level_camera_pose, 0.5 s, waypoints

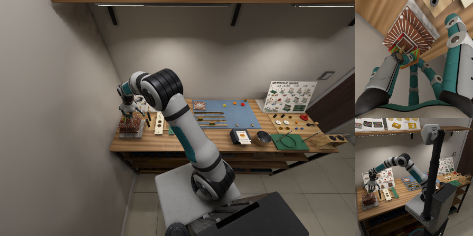R -343 671 557, -22 97 9, -17 5 -98, 3, tips 0 -10 146, 89 -29 145, 6 8 147, -6 8 146, -89 -29 145. Base. Camera 1761, 0 78 62, 100 0 0
R414668389478597509483505402003t500500500i500500500m500500500r500500500l500500500 B500500500

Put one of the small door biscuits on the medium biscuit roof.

R404670386476597507499507400000t500518488m491484489r510487489
